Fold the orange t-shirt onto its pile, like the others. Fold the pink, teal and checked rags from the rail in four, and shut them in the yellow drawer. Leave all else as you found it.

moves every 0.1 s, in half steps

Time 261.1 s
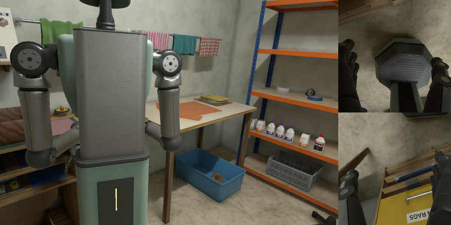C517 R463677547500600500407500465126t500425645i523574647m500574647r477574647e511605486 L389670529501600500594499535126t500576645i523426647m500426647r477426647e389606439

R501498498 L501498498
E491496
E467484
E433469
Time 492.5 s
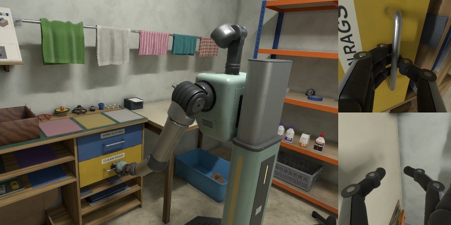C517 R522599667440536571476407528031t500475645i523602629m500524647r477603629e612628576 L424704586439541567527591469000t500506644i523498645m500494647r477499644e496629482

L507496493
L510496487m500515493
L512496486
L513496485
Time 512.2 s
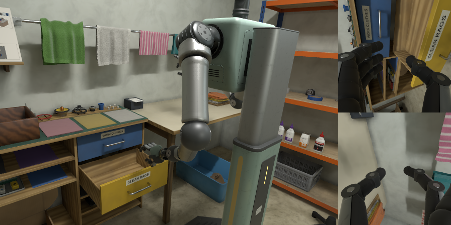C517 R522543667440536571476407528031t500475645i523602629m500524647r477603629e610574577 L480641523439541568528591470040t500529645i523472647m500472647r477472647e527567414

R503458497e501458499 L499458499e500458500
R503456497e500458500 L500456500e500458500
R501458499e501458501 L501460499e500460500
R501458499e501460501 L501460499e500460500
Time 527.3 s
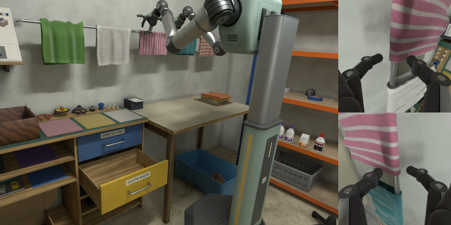C517 R500477723446558561462419544041t500470645i523602629m500529647r477603629e592501656 L457475683446558561539581457042t500530645i523397629m500471646r477398629e511500584

R497504506501500499500 L496504502
R496506504 L496504502
R496504504 L494504500
R496504504 L494504500500498500500
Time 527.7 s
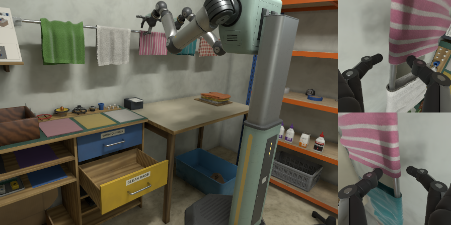C517 R499478724446558561461419543041t500470645i523602629m500529647r477603629e593501657 L455476684446558561538581456042t500530645i523397629m500471646r477398629e511500584

R496504504 L494502500
R496504504 L495502503
R497504506 L495504503
R497504506 L496504502
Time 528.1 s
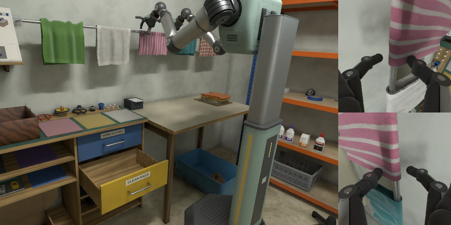C517 R498480726446558561461419543041t500470645i523602629m500529647r477603629e593500657 L454477686446558560539581457042t500530645i523397629m500471646r477398629e511499585

R496504504 L496504502
R496504504 L496504502
R497504503 L494502500
R497504503 L496502499
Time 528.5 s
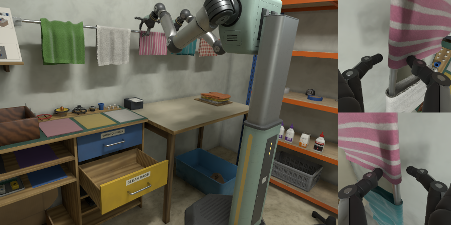C517 R497481728446558561461419543041t500470645i523602629m500529647r477603629e593499658 L452479687446558560539581457042t500530645i523397629m500471646r477398629e512499585

R499502501 L499502499
hold
L501498499
hold
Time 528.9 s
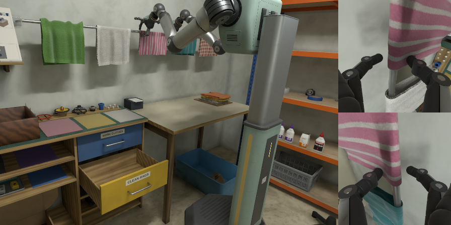C517 R496482729446558561461419543041t500470645i523602629m500529647r477603629e593499658 L452479687446558561539581457042t500530645i523397629m500471646r477398629e512499585

hold
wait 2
L503496494
hold
hold
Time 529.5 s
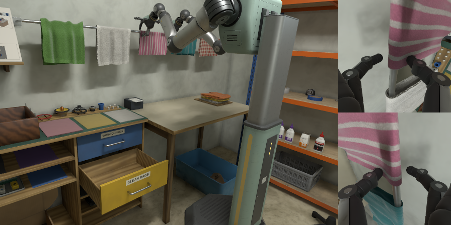C517 R496482729446558561461419543041t500470645i523602629m500529647r477603629e593499658 L452479687446558561539581457042t500530645i523397629m500471646r477398629e512499585

hold
Rm500498499 Lt500498500m500502500
Rt500504499i500499501m500493498r500498502 Lt500496499i500501501m500504499r500501501
Rt500502500i500501500m500498500r500500501 Lt500499500i500500501m500500501r500499500
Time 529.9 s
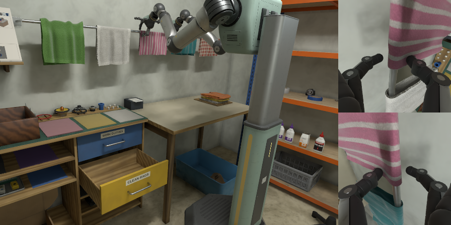C517 R496482729446558561461419543038t500470645i523602629m500526646r477603629e593499658 L452479687446558561539581457039t500529645i523397629m500473646r477398629e512499585

Rt500503499i500500501m500496499r500499501 Lt500498500m500501500
Rt500499500m500501500r500500499 Lt500495499i500503503m500506499r500504503
Rt500503500i500499501m500499500 Lt500498500i500501500m500502500r500501501
Ri500499501m500497500r500501499 Lt500498500i500499499m500502500
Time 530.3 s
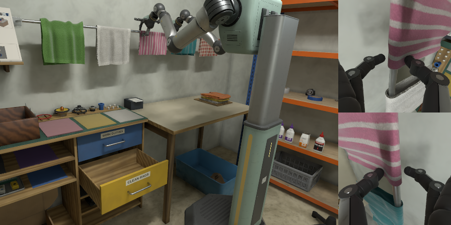C517 R496482729446558561461419543035t500472644i523602630m500524646r477600631e593499658 L452479687446558561539581457033t500526645i523399631m500476646r477401632e512499585

Rt500505499i500496503m500493498r500499501 Lt500501500m500499500
Rt500501500i500501499m500500501r500504497 Lt500499500i500496496
hold
Rt500501501m500501502 Lt500498500i500498498m500502500
